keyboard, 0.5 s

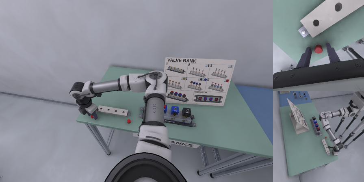R -273 600 363, 0 100 0, 86 0 -51, 44. Base. Camera 614, 0 72 69, 100 0 0

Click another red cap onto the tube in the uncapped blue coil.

> x34
